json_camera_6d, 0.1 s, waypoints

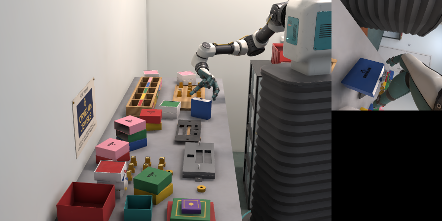R 174 -72 2069, -44 77 -46, 84 18 -51, 96, tips 15 -12 123, 24 106 124, 6 106 125, -10 40 66, -21 39 59. Base. Camera 738, 0 -94 -34
{"arm": {"position": [0.174, -0.072, 2.069], "rotation": [0.314, 0.609, 0.728, 0.841, 0.178, -0.512], "gripper": 0.096, "thumb": [0.015, -0.012, 0.123], "index": [0.024, 0.106, 0.124], "middle": [0.006, 0.106, 0.125], "ring": [-0.010, 0.040, 0.066], "little": [-0.021, 0.039, 0.059]}, "base": [0.000, 0.000, 0.000]}

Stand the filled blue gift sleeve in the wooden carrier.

{"arm": {"position": [0.174, -0.084, 2.065], "rotation": [0.314, 0.610, 0.728, 0.841, 0.177, -0.512], "gripper": 0.096, "thumb": [0.015, -0.013, 0.123], "index": [0.024, 0.106, 0.124], "middle": [0.006, 0.107, 0.125], "ring": [-0.010, 0.040, 0.066], "little": [-0.021, 0.039, 0.060]}, "base": [0.000, -0.001, 0.000]}
